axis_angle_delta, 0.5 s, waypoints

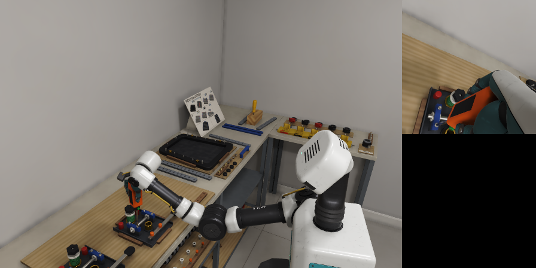R 692 -252 1019, 0 0 -100, 85 -53 0, 36, tips 14 21 124, 20 71 126, 4 72 125, -13 71 121, -27 69 109. Base. Camera 153 659 1773, 25 -87 -42, -96 -29 2

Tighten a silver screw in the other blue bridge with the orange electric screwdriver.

position: 0.3 0.4 0.1; rotation: -0.91 0.41 0.00 0.2; gripper: 2.0; thumb: 0.1 3.7 -1.3; index: 0.0 -2.0 -0.5; middle: 0.0 -0.9 -0.3; ring: 0.1 -0.8 -0.3; little: 0.0 0.0 0.0
base: 0.0 0.0 0.0
